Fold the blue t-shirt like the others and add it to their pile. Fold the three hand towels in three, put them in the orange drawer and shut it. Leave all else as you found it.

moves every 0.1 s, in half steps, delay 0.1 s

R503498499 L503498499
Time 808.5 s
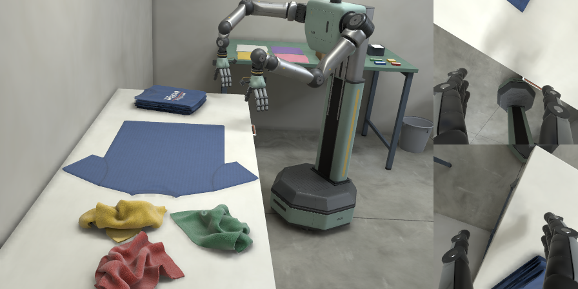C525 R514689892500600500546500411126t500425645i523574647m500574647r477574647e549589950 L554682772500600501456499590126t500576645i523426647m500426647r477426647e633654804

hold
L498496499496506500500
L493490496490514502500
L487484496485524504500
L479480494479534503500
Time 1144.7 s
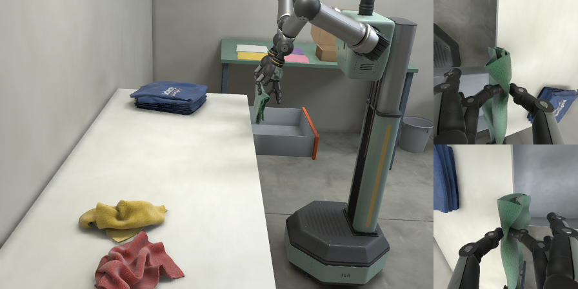C525 R564661795466594501594534497004t500489644i523578645m500510644r477578645e592558854 L562661752466594501406466503002t500512644i523418644m500491644r477416643e588554685

B469449500
B472452500
B473455499
B475458499
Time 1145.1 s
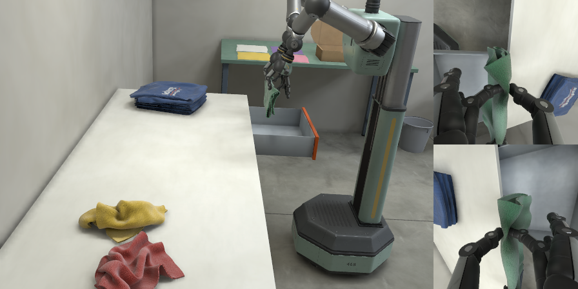C525 R579661819466594501594535497004t500489644i523578645m500510644r477578645e609558881 L578661776466594501406466503002t500512644i523418644m500491644r477416643e605554712

B477462500
B480466500
B482470500
B484474500
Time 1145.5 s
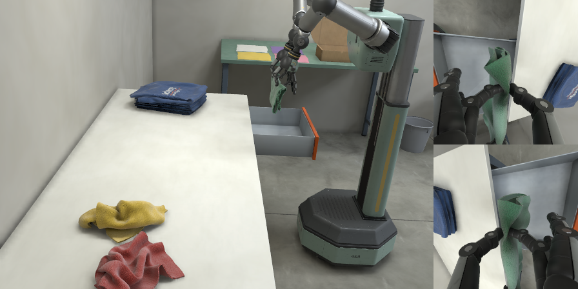C525 R588661832465594501594535497004t500489644i523578645m500510644r477578645e617558893 L586661790466594501406466503002t500512644i523418644m500491644r477416643e612554724

B487478500
B490482500
B492487500
B495492500
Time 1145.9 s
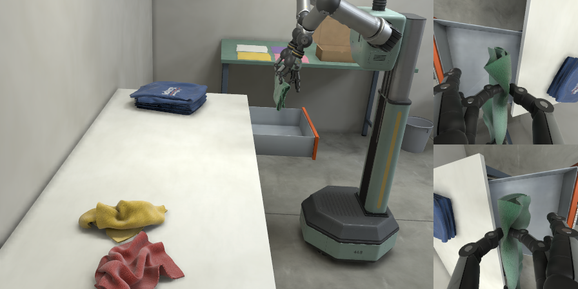C525 R593661841466594501594534497004t500489644i523578645m500510644r477578645e623558903 L592661798466594501406466503002t500512644i523418644m500491644r477416643e618554734

B498496500
hold
hold
hold
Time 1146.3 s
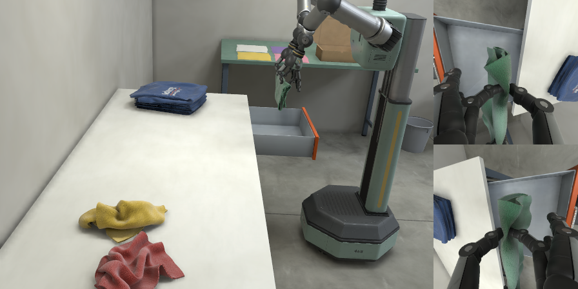C525 R594661842466594501594534497004t500489644i523578645m500510644r477578645e624558905 L593661800466594501406466503002t500512644i523418644m500491644r477416643e620554736

hold
hold
hold
hold
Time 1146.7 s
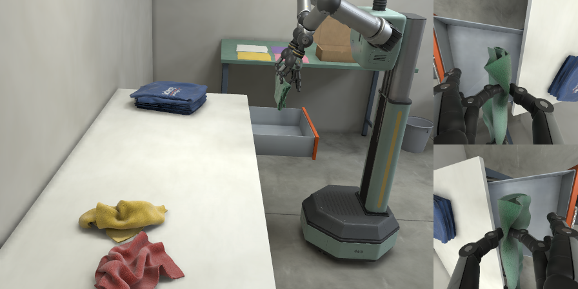C525 R594661842466594501594534497004t500489644i523578645m500510644r477578645e624558905 L593661800466594501406466503002t500512644i523418644m500491644r477416643e620554736

hold
hold
hold
hold
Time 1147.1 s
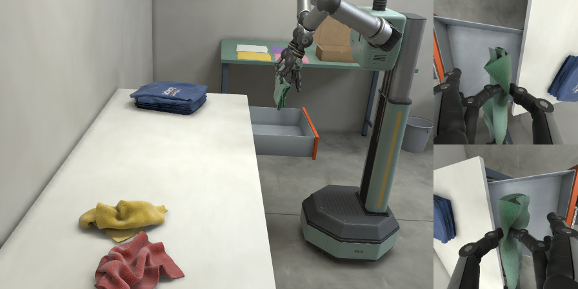C525 R594661842466594501594534497004t500489644i523578645m500510644r477578645e624558905 L593661800466594501406466503002t500512644i523418644m500491644r477416643e620554736

R504506500 L504506500
R506514498 L506514498
R506524498 L508524498
R508528496500500500500 L508530496
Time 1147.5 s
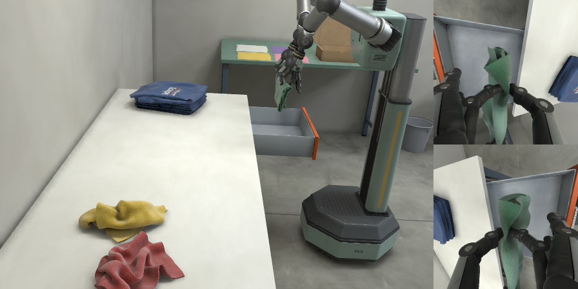C525 R595664842466594501594534497004t500489644i523578645m500510644r477578645e623560904 L593664799466594501406466503002t500512644i523418644m500491644r477415643e619556736

R510534496 L510536496500500498500
R512542496500500498500 L512540496
R512548496 L512548496
R512552496 L512554496
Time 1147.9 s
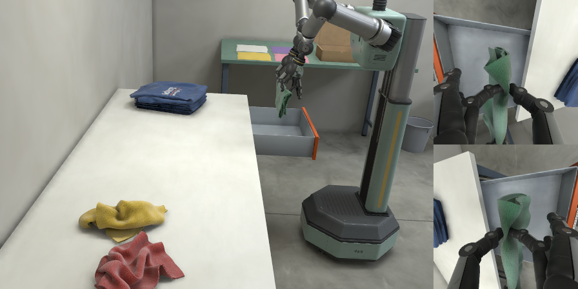C525 R596672841467594501594533497004t500489644i523578645m500510644r477578645e621564902 L595672798467594501406467503002t500512644i523418644m500491644r477415643e617561737

R512558496500500498500 L512558496500500498500e484540513
R512560496 L510560496e486538510
R510560496 L508560496
R508560498498500498500e490542488 L508558496500500498500
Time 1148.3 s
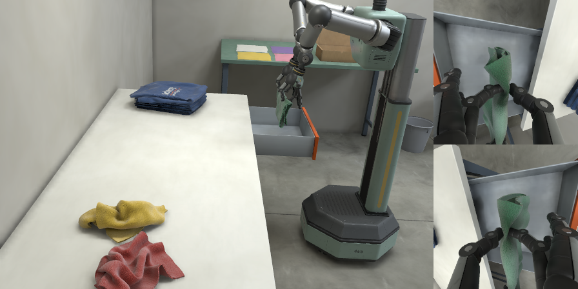C525 R598687840468595501595532497004t500489644i523578645m500510644r477578645e617576899 L597687797468595501405468503002t500512644i523418644m500491644r477415643e613572739

R504556498498500496500 L506556498500500496500
R502556500500500496500 L504556500500500496500e492556496
R502556502500500494500 L502556500500500494500e494566492
R502554500500500492500 L500554498500500492500e496560492
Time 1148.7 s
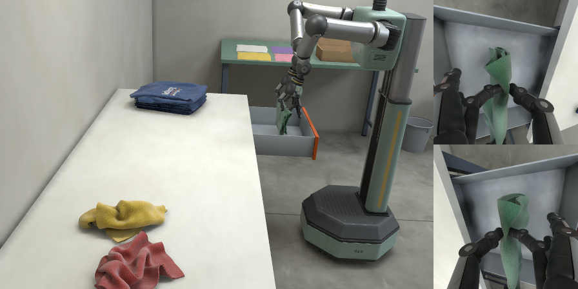C525 R599699840472596501596528497004t500489644i523578645m500510644r477578645e616584897 L598699797472596501404472502002t500511644i523418644m500491644r477415643e611583739

R502550500500500492500 L500552500500500492500e498546500
R502548502500500492500 L502548500500500492500e496538504
R502546502498500492500 L502544500500502492500
R498540500498500492500e502540504 L498538500500502492500e502538496
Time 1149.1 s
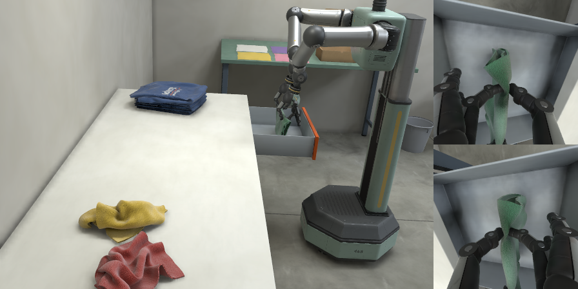C525 R599710840478598501597522497004t500489644i523578645m500510645r477578645e615592896 L597710797478598500402478503002t500511644i523418644m500491644r477415643e611592739

R494538500500500492500e504548508 L494538498500500492500e504546492
R488530500500500492500e504538502 L486532498500500494500e502534496
R484530501500500492500 L482530499500500494500
R478528501500500494500 L480528501500500492500
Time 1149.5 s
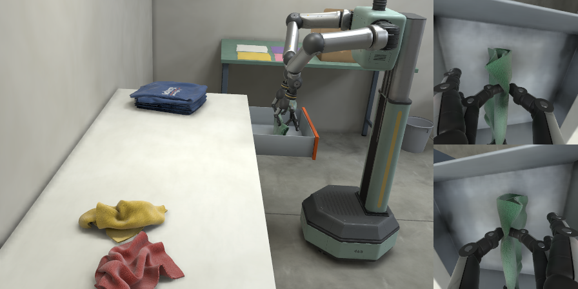C525 R596718840484599500599516497004t500489644i523578645m500510645r477578645e616600896 L595718797484599500401484503002t500511644i523418644m500491644r477415643e611599739

R476528501500500494500 L476528501502500492500
R476528501500500494500 L476528501502500492500
R472528501500500494500e502530486 L472528501500500494500
R472528501500500492500e506540490 L470528501500500494500e501532518
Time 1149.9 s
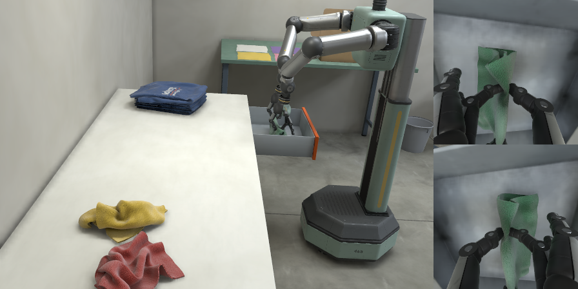C525 R590725840489599500599511497004t500489644i523578645m500510645r477578645e616605894 L589725797490599500401490503002t500511643i523418644m500491644r477415643e611604742

R472526501500500494500 L472526499500500494500e504536512
R474526501500500494500 L476524499500500494500e503532518
R476524501500500494500 L476524501500500496500e501526526
R478520501 L478522501500500496500e501522526
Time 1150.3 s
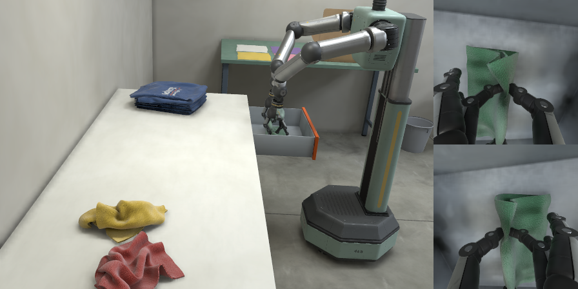C525 R585730840494600500600506498004t500489644i523578645m500510645r477578645e616610891 L584730798494600500400494503002t500511643i523418644m500491644r477415643e612609744

R482520503500502496500 L480520499500500496500
R484518501498502496500 L484518499500500496500
R486514500500500498500 L486514500500500496500
R488512500500500498500 L488512500
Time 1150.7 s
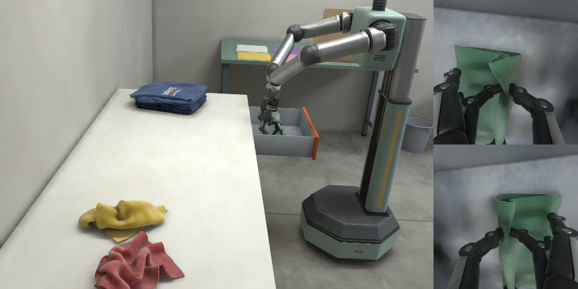C525 R580735840497600500600503497004t500489644i523578645m500510645r477578645e616614886 L579735798497600500400497502003t500511643i523418644m500491644r477415643e612613749

R492510500500500498500 L490510500500500498500
R492508500500500498500 L494508500
R496504500500500498500 L496504500500502498500
R498502500 L496502498
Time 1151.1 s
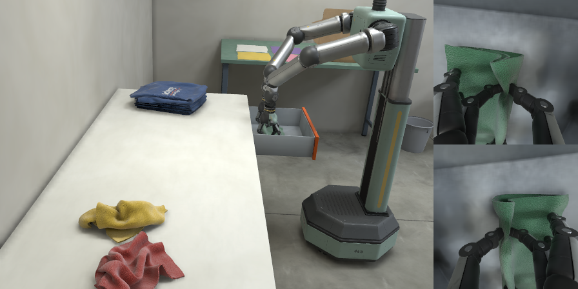C525 R578737840499600500600501497004t500489644i523578645m500510645r477578645e617616883 L577737798499600500400499502002t500511643i523418644m500491644r477415643e612615752

hold
R502500502 L502500500
hold
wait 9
R498498500 L500498500r500497498
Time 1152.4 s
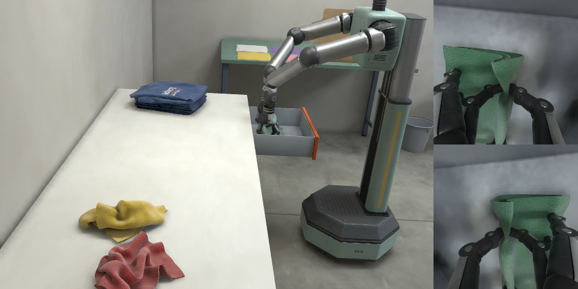C525 R578738840499600500600501497004t500489644i523578645m500510645r477578645e617617882 L577738798500600500400500503002t500511643i523418644m500491644r477415643e612616753

R496498500t500519489i500504498m500470483r500504498 L496498500t500483491i500497498m500527484r500494496
R496500500t500503497i500513493m500490495r500514492 L496500500500500502500t500498497i500490494m500508495r500493495
R496500500500500502500t500487500i500518489m500510501r500518490 L498500500t500513501i500482487m500488502r500487491
R496500500t500484501m500516502r500519488 L498500500500500502500t500516501i500484488m500483502
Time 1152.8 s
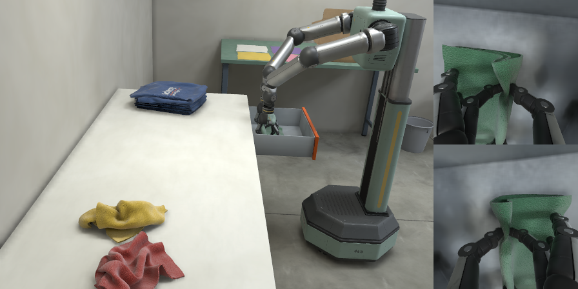C525 R576738840499600500600501497008t500486644i523588640m500511645r477588639e617617881 L575738798499600500400499503007t500514643i523409639m500489644r477412640e612616754

R496498500500500502500t500483501i500513491m500518502r500514490 L496498500t500517502i500490492m500481503
R496498500500500502500t500489501i500510492m500512501 L496498500500500502500t500510501i500494495m500488501r500496497
R496498500t500496500m500504500 L496500500t500504500m500496500r500496497
R496500500500500502500 L496500500500500502500r500496497
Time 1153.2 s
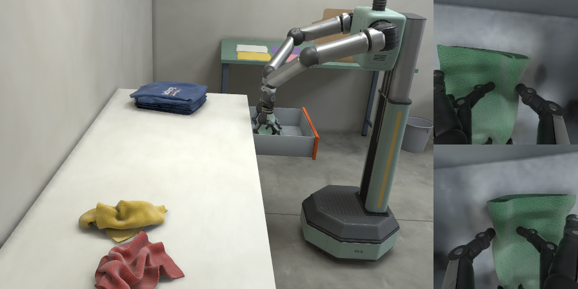C525 R575738840498600500600502497038t500472645i523601631m500527647r477601630e617617881 L574738798498600500400498503038t500528645i523399630m500473647r477403635e612616754

R498500500500500504500i500501499m500498500r500501499 L496498500t500499500m500501500r500496496
R496500500 L496498498500500504500m500501500r500496496
R496498500m500499500 L496500500r500496497
R496498500500500502500 L496500500
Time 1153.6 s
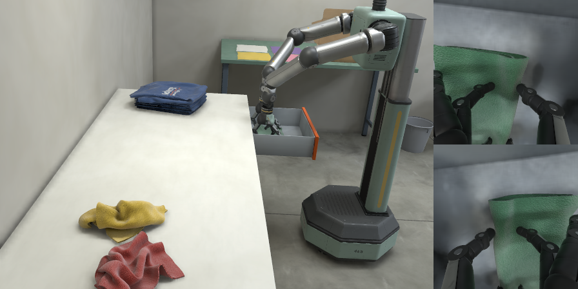C525 R574739840496600500600504497037t500472645i523602629m500526647r477602629e617617881 L573739798496600500400496503037t500528645i523398629m500473646r477400631e612616754

R496498500 L496498500500500502500
R496500500500500502500 L496498500
R496500500 L496498500
R498498500500500502500 L498500500500500502500
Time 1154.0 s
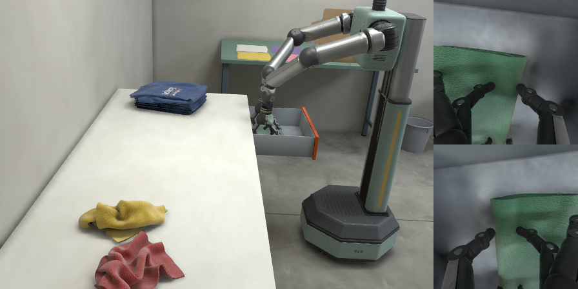C525 R573739840495600500600505497037t500472645i523602629m500526647r477602629e617618880 L572739798495600500400495503036t500528645i523398629m500474646r477397629e613617754

hold
L502498498
hold
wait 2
R506490502 L506490500
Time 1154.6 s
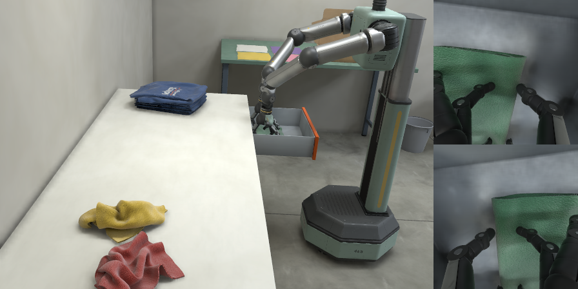C525 R572739840495600500600505497037t500472645i523602629m500526647r477602629e617618880 L571739798494600500400494503036t500528645i523398629m500474646r477397629e613617754

R510482502500500502500 L510480500
R514474500 L514472502500500502500
R518468499500500504500 L518464501500500504500
R520456499 L520454499500500504500
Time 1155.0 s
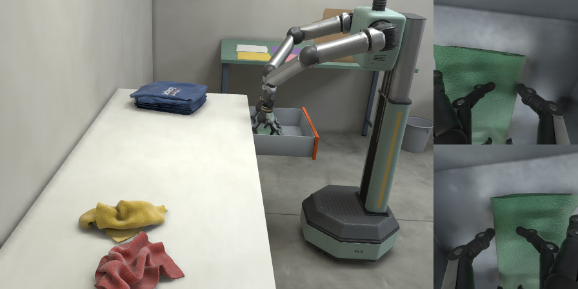C525 R574735840493600500600507497037t500472645i523602629m500526647r477602629e616614885 L573735798493600500400493503036t500528645i523398629m500474646r477397629e612613750

R520450501500500504500 L524448499500500504500
R520440501500500504500 L524438499500498504500
R520436501500502504500 L524432499500498504500
R518432501 L522428501500498504500
